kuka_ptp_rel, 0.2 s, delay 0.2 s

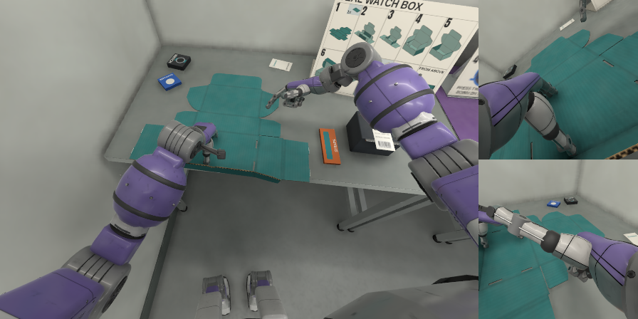R joints 51 38 -30 75 82 -75 -13, 500 -189 933, -35 35 -87, 82 56 -11, 41, tips 123 19 41, 29 110 121, 5 40 64, -10 37 59. L joints 26 13 -32 108 4 -74 22, 447 49 865, 2 0 -100, -97 23 -2, 96, tips 15 12 123, 21 -104 125, 4 -107 125, -13 -107 121. Torso joints 511. Base. Head -6 60. Camera 102 -7 1389, 50 -5 -87, -10 -99 0

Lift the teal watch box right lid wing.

R: PTP_REL {A1 -0.05, A2 0.04, A3 0.01, A4 0.14, A5 -0.01, A6 0.01, A7 0.08}
L: PTP_REL {A1 -0.72, A2 0.37, A3 0.06, A4 1.03, A5 -0.12, A6 -0.21, A7 0.11}
